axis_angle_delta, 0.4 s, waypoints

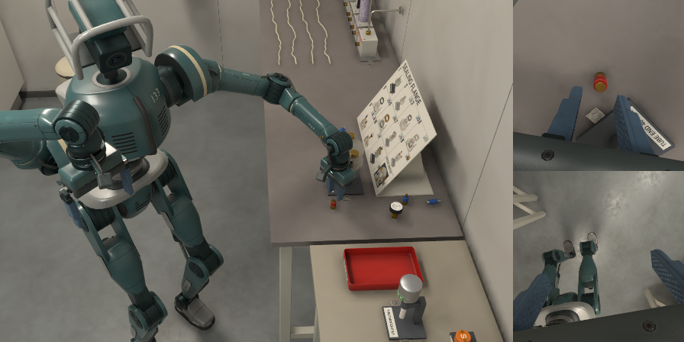R 388 -278 543, 0 0 -100, 0 -100 0, 110. L 459 441 72, 0 1 -100, -98 21 0, 36. Base. Camera 1142 -597 1337, -51 51 -69, 73 69 -3

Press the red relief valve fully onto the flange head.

right position: 0.0 0.0 0.0
left position: -0.2 -0.1 -5.5
base: 0.0 0.0 0.0
